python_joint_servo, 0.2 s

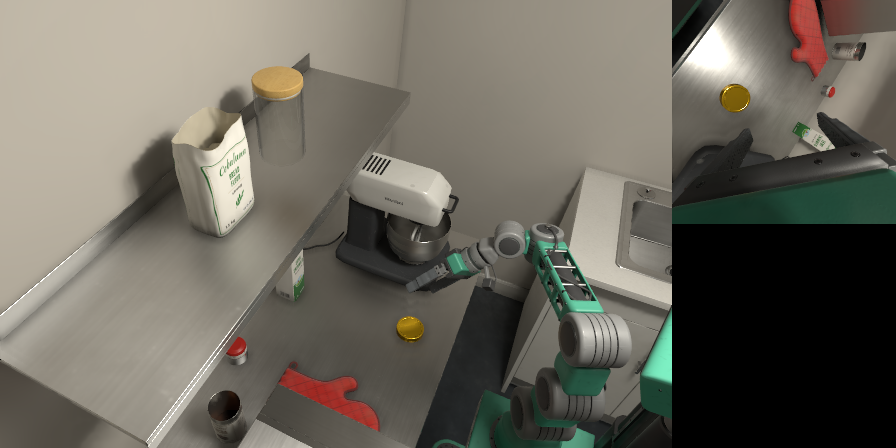R joints 66 -11 8 111 -74 44 37, 416 -174 220, 62 29 -72, 37 70 61, 110. Torso joints 466. Camera 273 683 1265, 31 -65 -70, -90 -44 1
arm.servo_j([1.149, -0.198, 0.131, 1.934, -1.287, 0.770, 0.653])
arm.gripper.move(0.110)
torso.move(0.466)

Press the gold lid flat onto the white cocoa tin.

arm.servo_j([1.165, -0.127, 0.133, 1.945, -1.301, 0.754, 1.005])
